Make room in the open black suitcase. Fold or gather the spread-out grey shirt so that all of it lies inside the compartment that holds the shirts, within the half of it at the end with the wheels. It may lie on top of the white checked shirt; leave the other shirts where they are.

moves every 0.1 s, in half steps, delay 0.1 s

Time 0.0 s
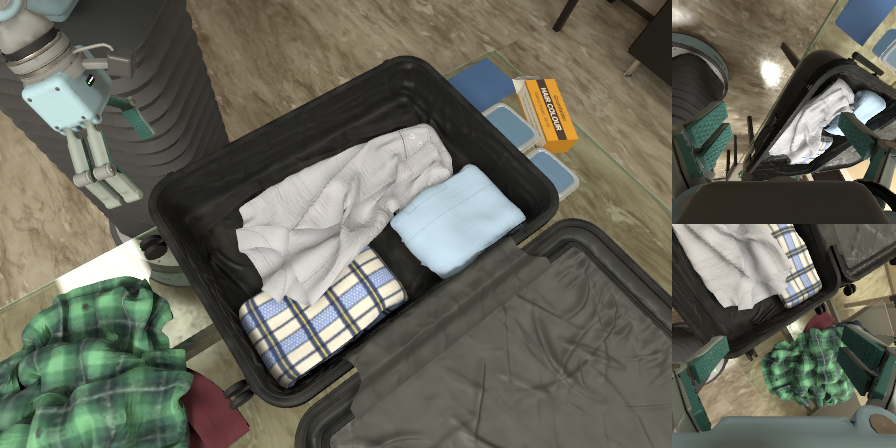C565 R439627329534590473506469405120e369550323 L521662461506590457586473457120e462632488

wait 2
R507496497502500497500
R517492493503500492500
R530488489505498486500
R540482484508498479500
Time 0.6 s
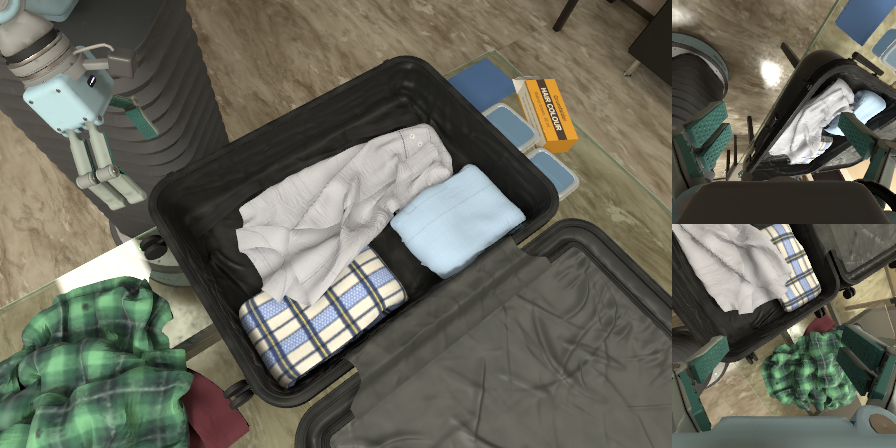C565 R443626328539589476505471404120e368553321 L521662461506590457586473457120e462632488

R548476477510498475500
R555472470512500469500
R561470462513500465500
R563470456514502463500
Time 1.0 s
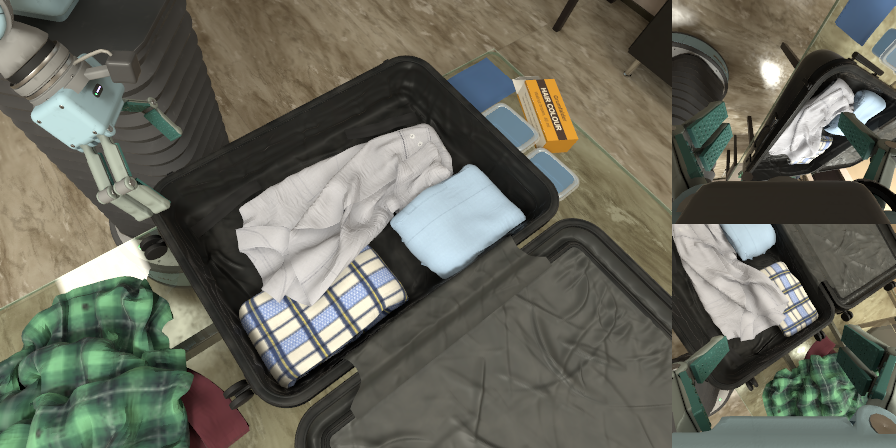C565 R454620322557581484501480402120e364567312 L521662461506590457586473457120e462632488

R565472450515504462500
R567476444516506460500
R569484441518506461500e519634477
R569498441519508462500e537636489
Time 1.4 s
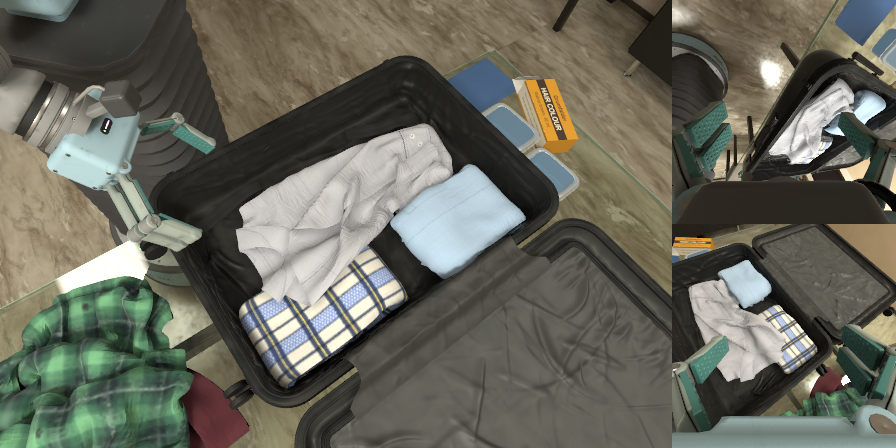C565 R466616312574567491496491400120e365585307 L521662461506590457586473457120e462632488

R573512446521510466500e552644500
R579530458524510470500
R586544475524508473500
R594560498525506479500
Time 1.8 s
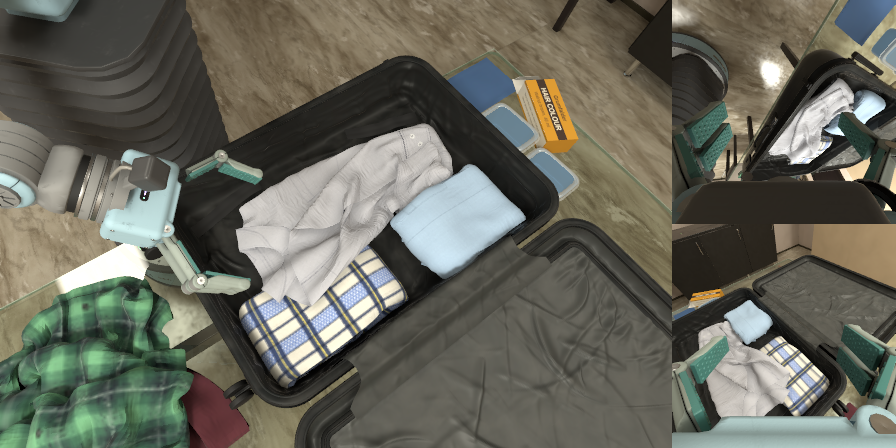C565 R481620302587550498491510401120e375614307 L521662461507590457586473457120e462632488

R602570526524502483500
R608576552520498489500
R613580573511496498500
R613582593501492506500
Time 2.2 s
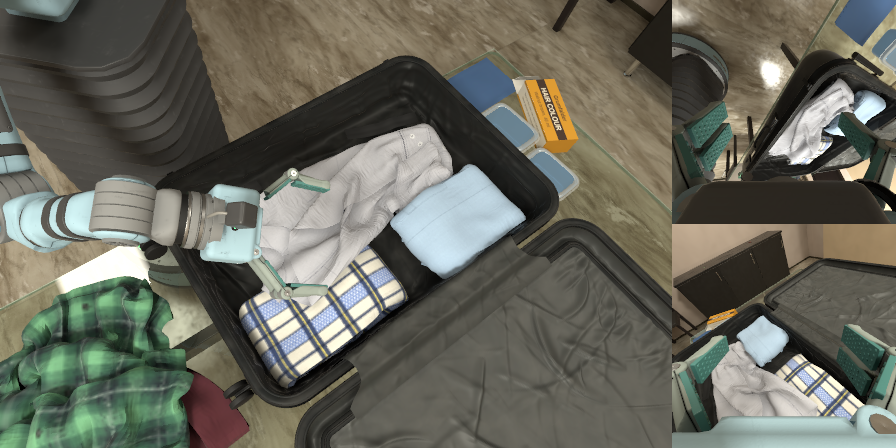C565 R506637310591541507495528404120e403640324 L521662461507590457586473457120e462632488

R607576612491486513500
R598566635484480516500
R585552653483474517500
R569536662481470516500
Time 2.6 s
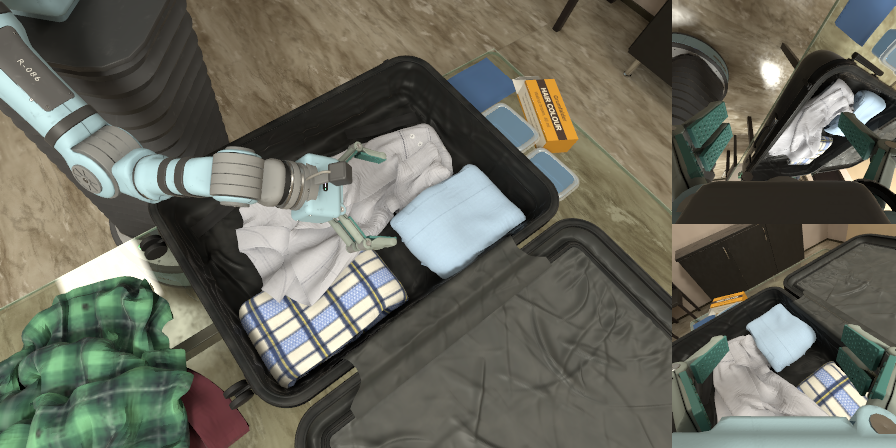C565 R525650333586550514504521402120e420643341 L521662461507590457586473457120e462632488

R556524667480466515500
R540514661478466514500
R526506646480468511500
R516500629483470510500
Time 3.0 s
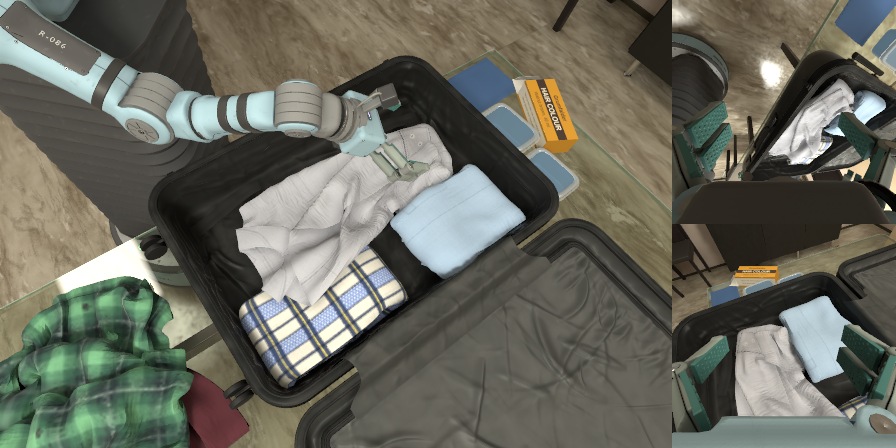C565 R536655370574562526528507404120e437636366 L521662461506590457586473457120e462632488

R507498601485476507500
R503496576489480505500
R499498546493488503500
R498498520497494500500
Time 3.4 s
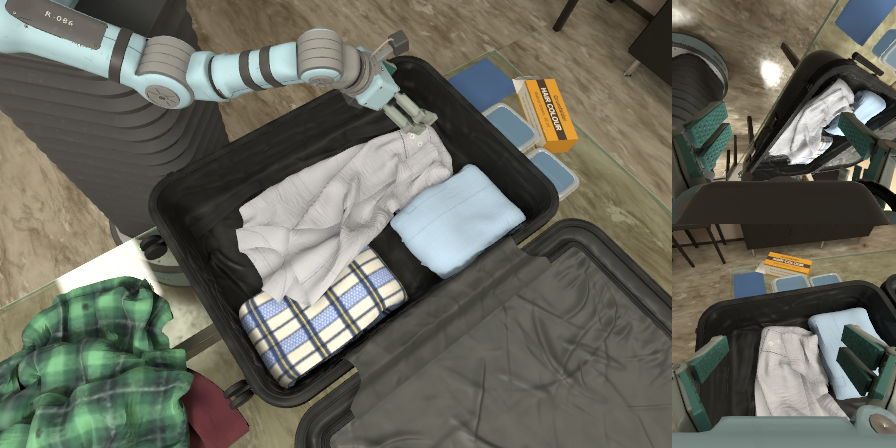C565 R538655386568567531541500409120e440632374 L521662461506590457586473457120e462632488

hold
hold
hold
hold
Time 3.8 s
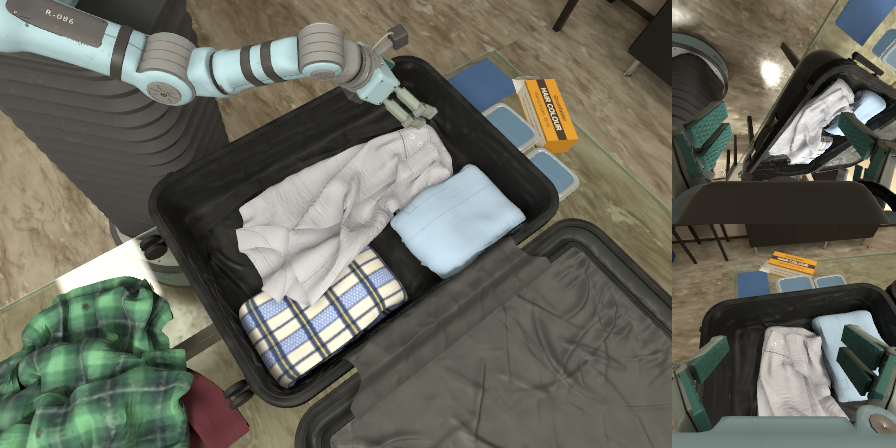C565 R537655387568567531542500409120e441632376 L521662461506590457586473457120e462632488

R500502500
R500508500e501506498 L500508500e500508500
R500520500e501518498 L500520500e500522500
R500534500e501534498 L498534499e500536500
R500544500e500542500 L500544500e500544500
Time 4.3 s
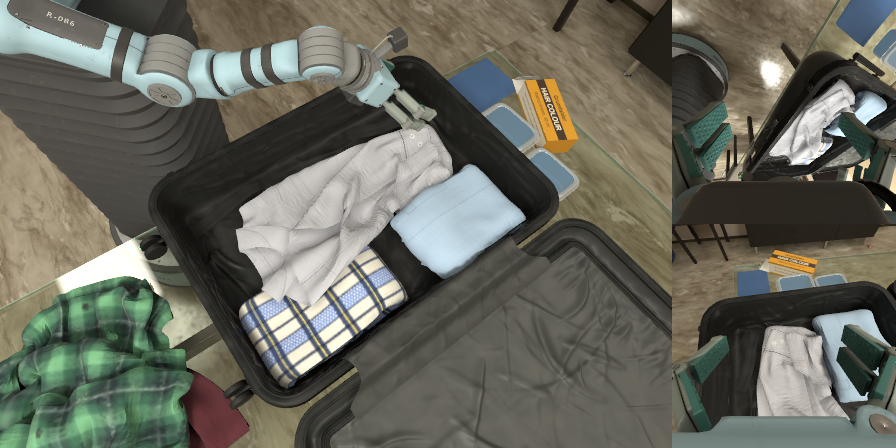C565 R537658387568567531542500409120e441636376 L521665461506590457586473457120e461636488

R500550500e498546499 L500552500e497548500
R500550500e500544500 L500550500e497546500
R500542500e500542500 L500542500e500542500
R498538499e501540498 L500536500e500540500
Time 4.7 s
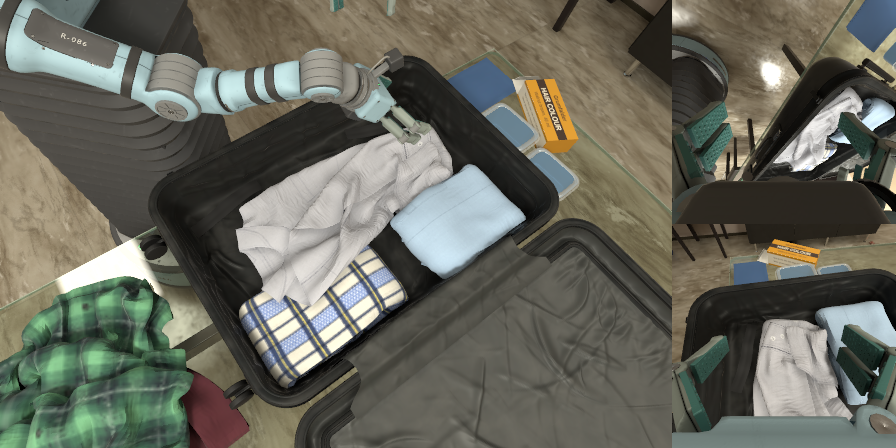C565 R537668388568567531542500409120e440645376 L521676461506590457586473457120e461645488

R498538499e501540498 L498538499e500540500
R500542500e500540500 L498542499e500542500
R500538500e501538498 L500538500e500540500
R500536500e500538500 L500536500e502538501
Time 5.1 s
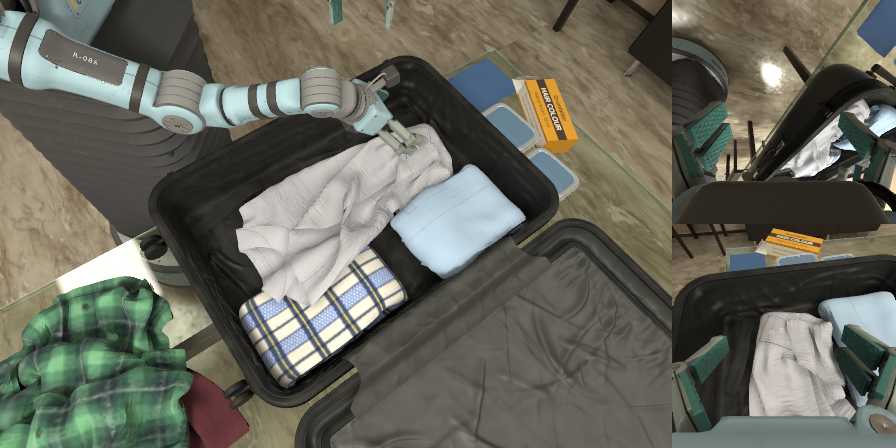C565 R537675387568567531542500409120e440651375 L521683461506590457586473457120e461652488

R500538500e500538500 L499538502e500540500
R500538500e500538500 L500538500e500540500
R499538502e500540500 L500538500e500540500
R498538499e500540500 L500538500e500540500
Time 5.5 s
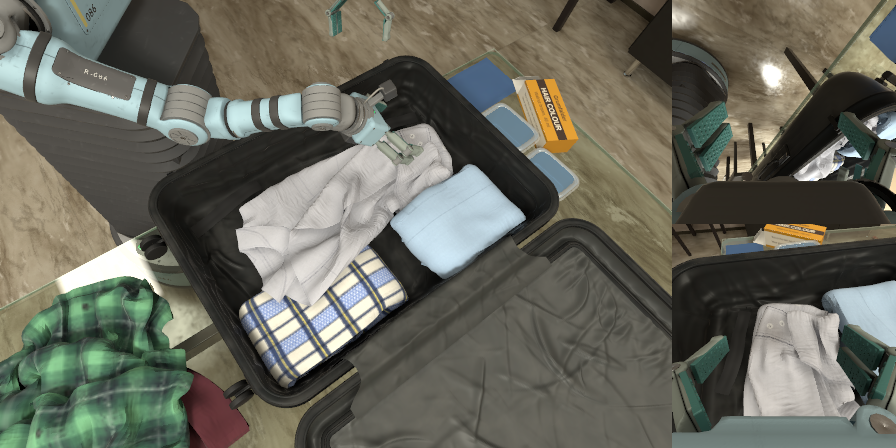C565 R537685387568567531542500409120e440662376 L521692461506590457586473457120e461662488

R498534499e501538498 L500534500e502538501
R500524500e503532500 L500524500e503532500
hold
hold
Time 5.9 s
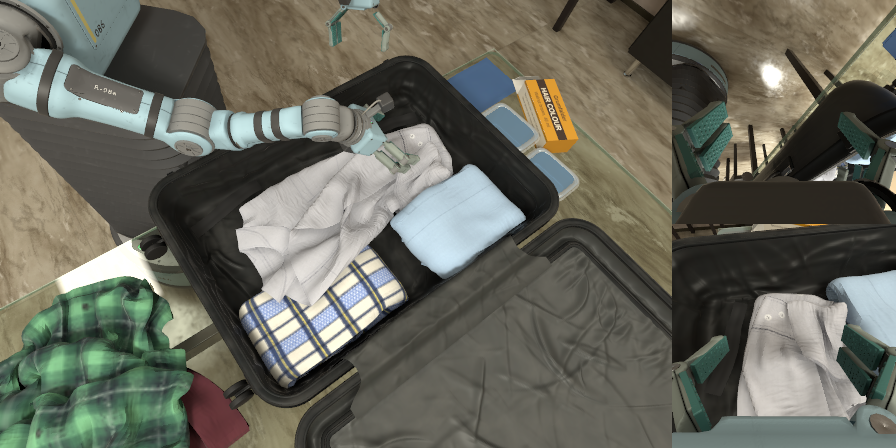C565 R537691387568567531542500409120e441668376 L521698461506590457586473457120e462668488

hold
hold
hold
R501504498500500500493
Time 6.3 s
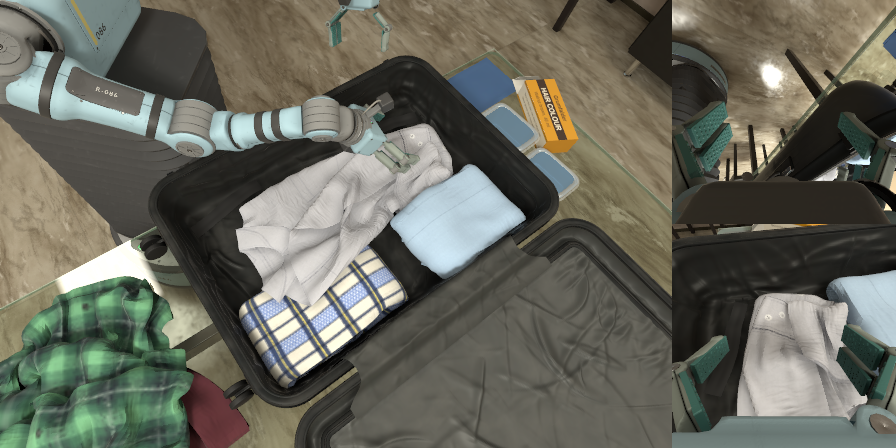C565 R537691388568567531542500409120e441668376 L521698461506590457586473457120e462668488

R510518500500502500500
R519530501502504501487
R520532502502506501500
R520526502501508498497
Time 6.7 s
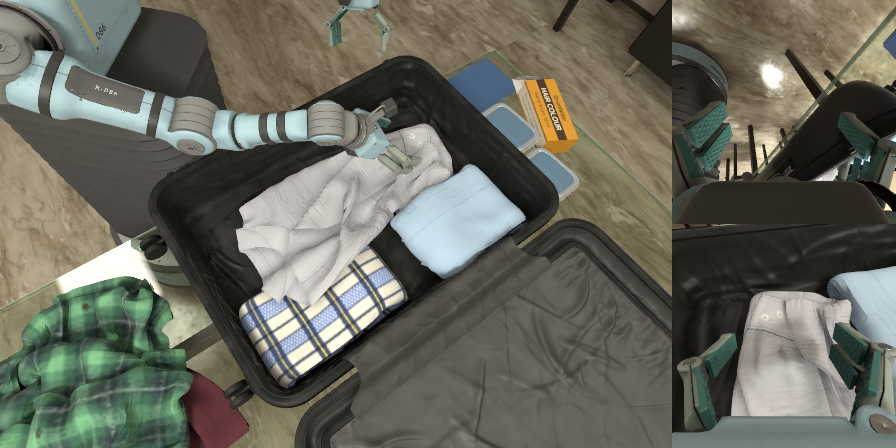C565 R540695388568567531541501409105e442666375 L521698461506590457586473457120e462668488

R514520500
R510514500
R506512499
R502514501
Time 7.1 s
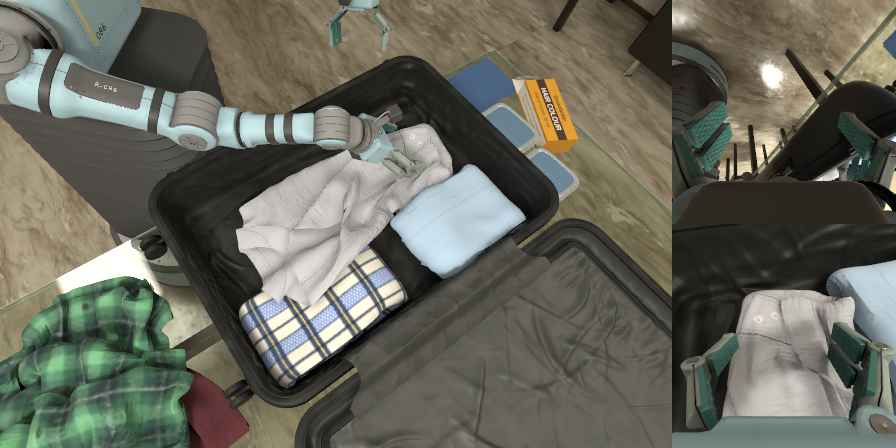C565 R543699388569566529538501408103e443663376 L521698461506590457586473457120e462668488

R500506500
hold
hold
hold
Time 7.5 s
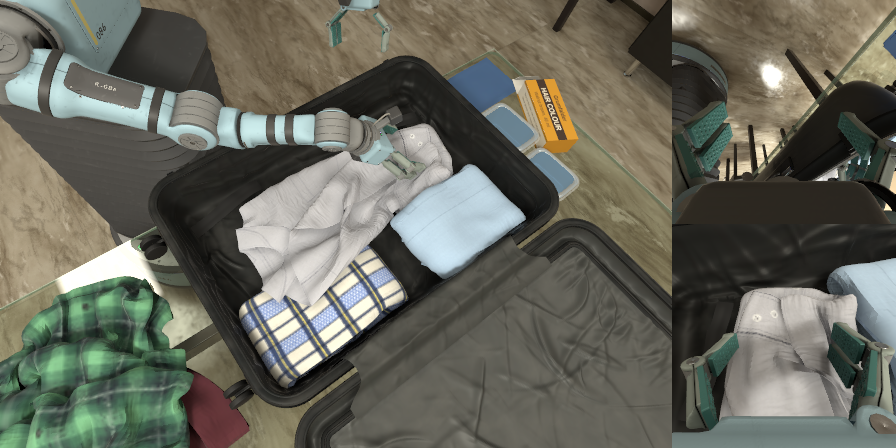C565 R543700388569566529538501407103e443662376 L521698461506590457586473457120e462668488

R500504500
R500512500
R500516500
hold
hold
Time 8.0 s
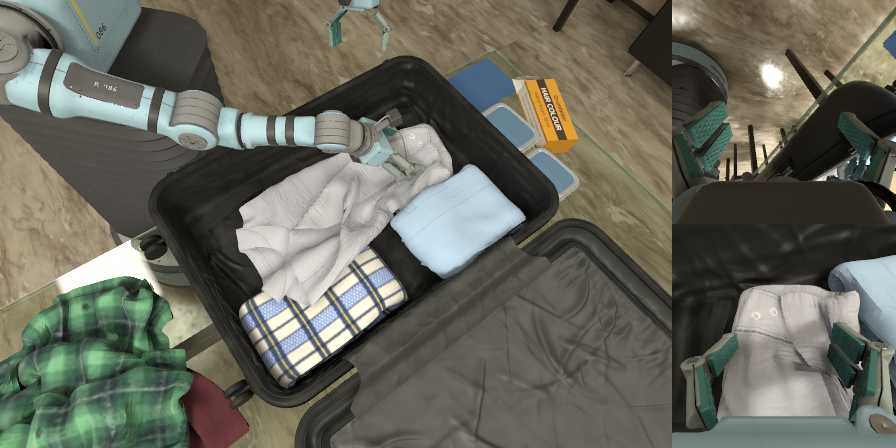C565 R543702388569566529538501407103e443662375 L521698461506590457586473457120e462668488

hold
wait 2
R498504499
R498508499
R500508500
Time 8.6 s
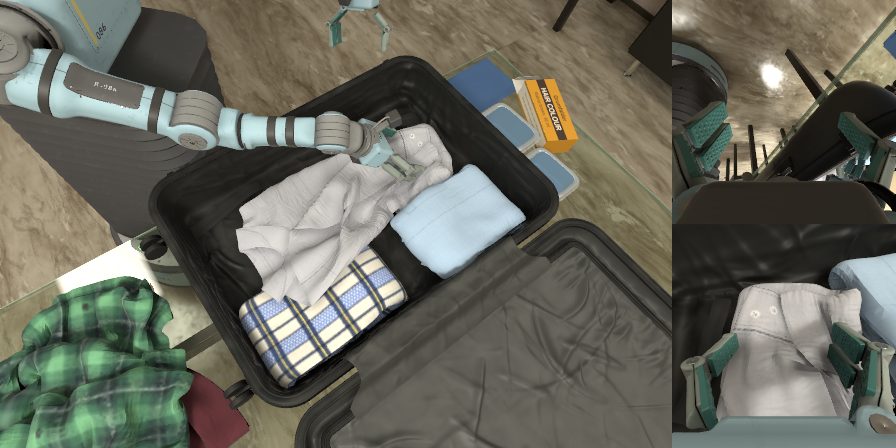C565 R543703388569566529538501407103e443662375 L521698461506590457586473457120e462668488

hold
hold
hold
hold
hold
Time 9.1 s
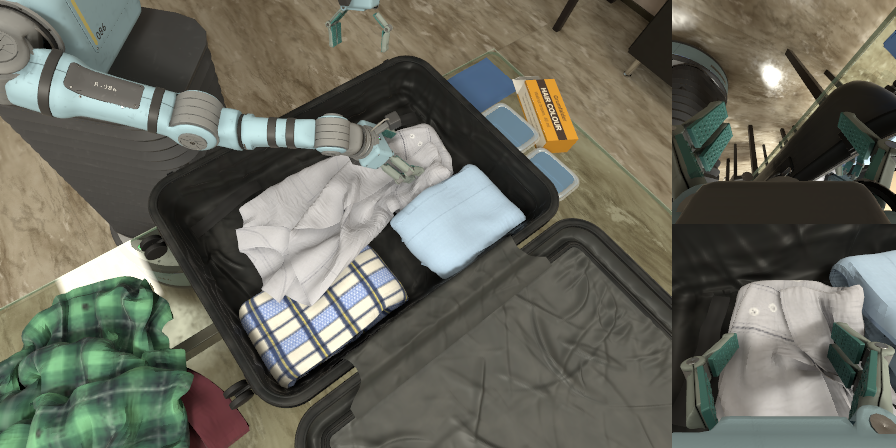C565 R543703388569566529538501407103e443662375 L521698461506590457586473457120e462668488

hold
hold
R500506500
R500510500
R498506499
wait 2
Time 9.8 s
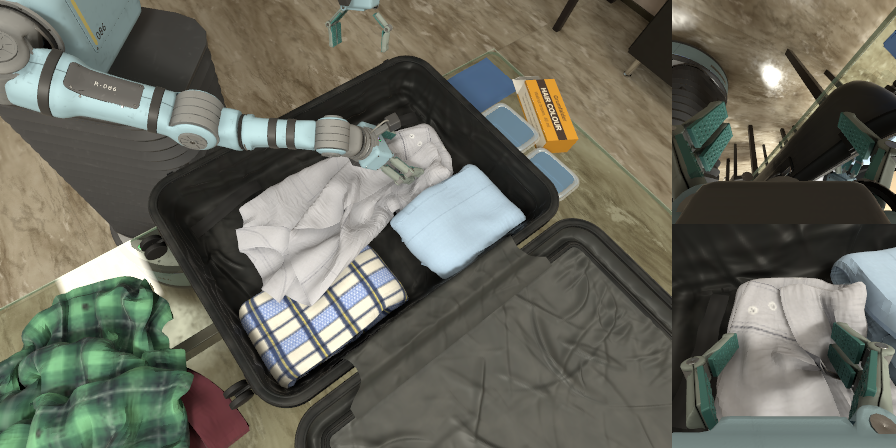C565 R543705388569566529538501407103e443662375 L521698461506590457586473457120e462668488

R500500500
hold
hold
hold
R500506500
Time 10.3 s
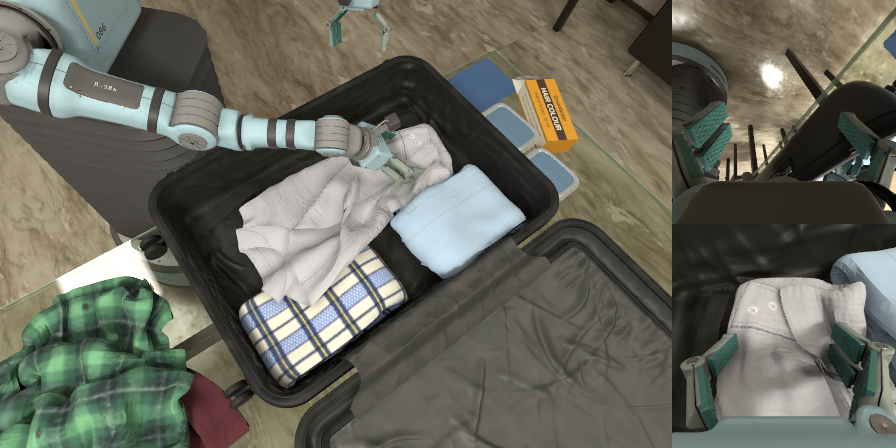C565 R543704388569566529538500407103e443662375 L521698461506590457586473457120e462668488

R500510500
R500506500
hold
hold
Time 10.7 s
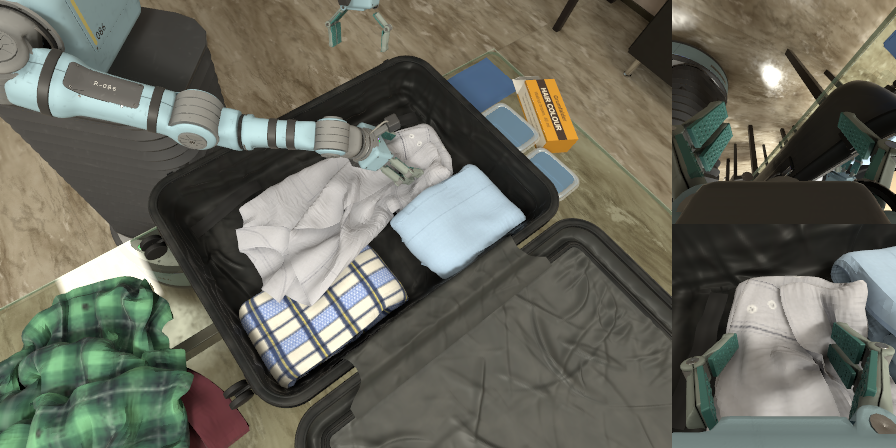C565 R543705388569566528538500407103e444661375 L521698461506590457586473457120e462668488

R498502499500502500490
R497500500500502500490
R497498500502500501490
R496500499502500501490
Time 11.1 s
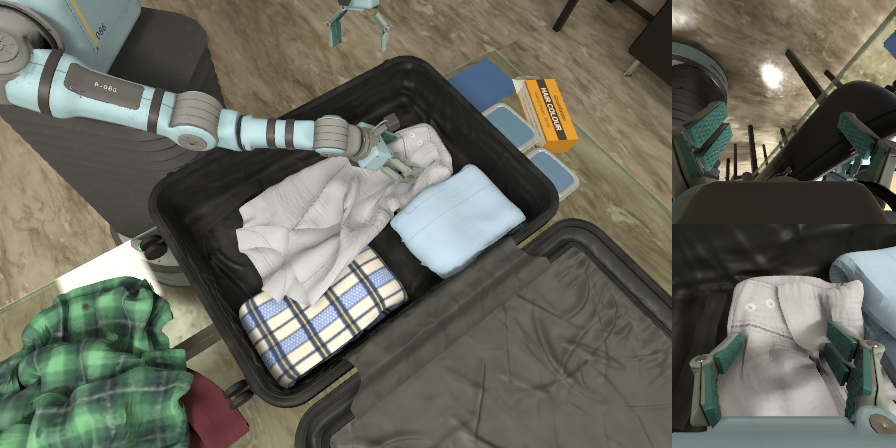C565 R543705388570566528537500407094e443663376 L521698461506590457586473457120e462668488

R496500499502500501490
R494502501502500501490
R494502501502500501490
R496502499502500501490
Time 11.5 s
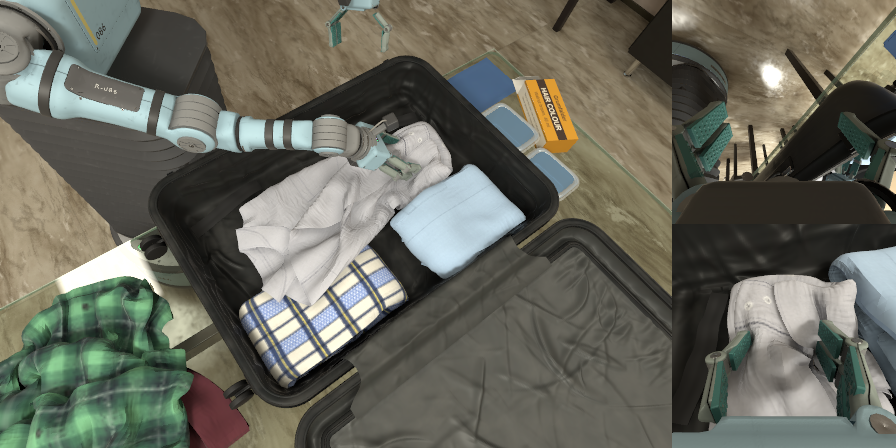C565 R542704387570566528537500407075e442665376 L521698461506590457586473457120e462668488

R497504500502500501490
R497504500502500501490
R494506501502498501490
R494506501500498503490
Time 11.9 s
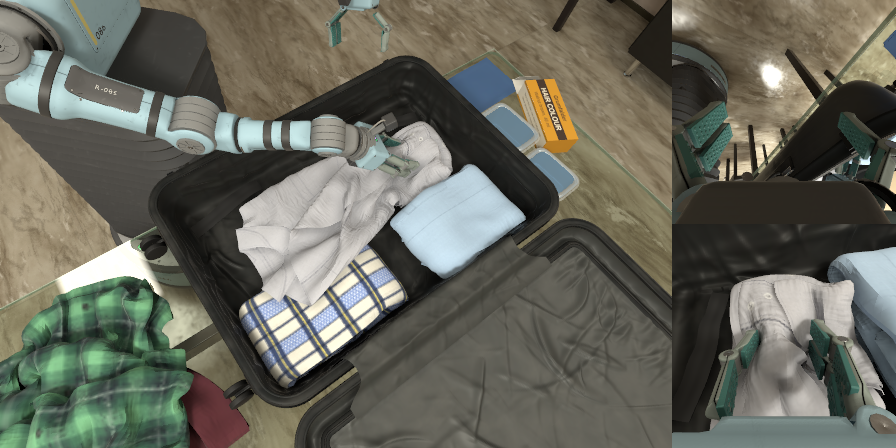C565 R541704387570566528537500407057e441666376 L521698461506590457586473457120e462668488

R496506499500500503490
R497506500502500501490
R499506502502500501490
R499508502500500503490
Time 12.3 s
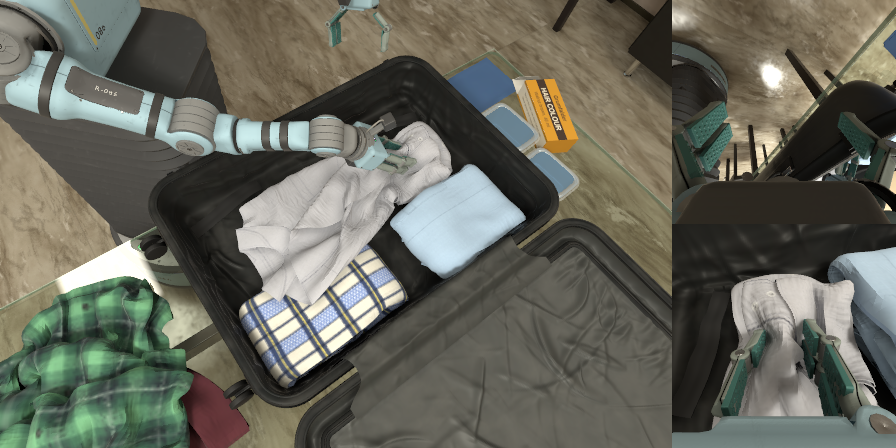C565 R541703387570566528538500407041e441667376 L521698461507590457586473457120e462668488

R499508502500500503490
R499508502502500501490
R500510500502500501490
R502510501500500503490
